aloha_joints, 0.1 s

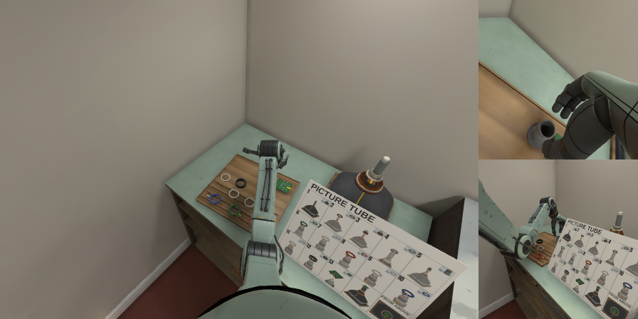R joints -17 29 85 -13 -80 21, 738 171 90, -1 0 -100, 100 -9 -1, 50, tips 19 22 148, 31 91 150, 8 90 150, -14 48 80. Torso joints 599. Base. Camera 103 35 819, 62 30 -72, 43 -90 0
[-0.297, 0.509, 1.479, -0.233, -1.389, 0.359, 0.43, 0.019, 0.022, 0.148, 0.031, 0.091, 0.150, 0.008, 0.090, 0.150, -0.014, 0.048, 0.080, 0.599, 0.000, 0.000, 0.000]

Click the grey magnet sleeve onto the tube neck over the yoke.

[-0.295, 0.508, 1.468, -0.235, -1.371, 0.363, 0.43, 0.019, 0.021, 0.148, 0.030, 0.090, 0.150, 0.008, 0.090, 0.150, -0.014, 0.049, 0.079, 0.599, 0.000, 0.000, 0.000]
